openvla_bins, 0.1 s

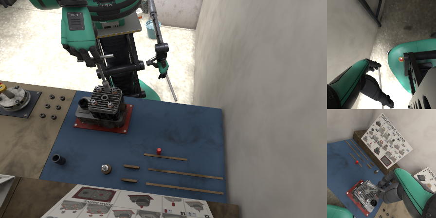R -193 -144 506, -9 36 93, 13 93 -35, 2, tips 14 36 124, 24 52 126, 6 54 125, -10 42 57, -22 42 52. L -55 -252 1149, -49 -7 87, -57 -73 -37, 96, tips 15 12 123, 21 -106 124, 4 -106 125, -13 -107 122, -28 -104 102. Base. Camera 1522, 6 -48 -87

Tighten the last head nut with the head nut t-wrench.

131 127 129 127 132 138 0 128 128 128 128 128 128 128 128 128 128 128 128 128 128 128 128 128 128 128 128 128 255 128 128 128 128 128 128 128 128 128 128 128 128 128 128 128 128 128 128
